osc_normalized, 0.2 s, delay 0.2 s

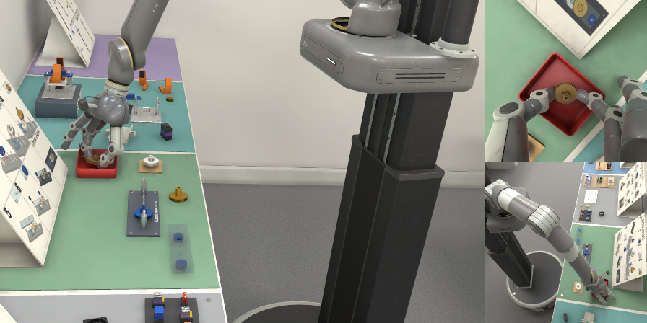R 568 -328 792, 28 10 -95, 47 -88 4, 34, tips 0 -31 176, 30 94 176, 0 27 178, -30 98 175. Camera 749 1143 1502, -33 -84 -43, -94 33 10

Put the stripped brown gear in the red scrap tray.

[0.000, 0.000, 0.000, 0.000, 0.000, 0.000, 0.44, 0.000, -0.008, 0.000, 0.000, 0.000, 0.000, 0.000, 0.012, 0.001, 0.000, 0.000, 0.000]
